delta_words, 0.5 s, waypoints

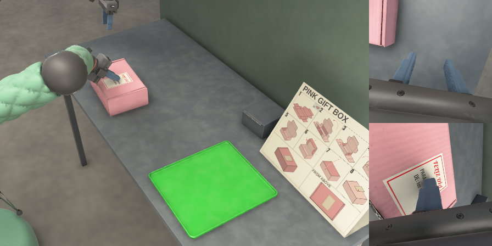R -291 978 1393, 63 71 33, 63 -71 33, 0. L -356 875 1667, -16 98 -8, -47 0 89, 50. Base. Camera 1077, 0 66 75, 100 1 0

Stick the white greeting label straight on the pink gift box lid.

R right 12 up 7 away 6 tipaway 0 L right 0 B500500500
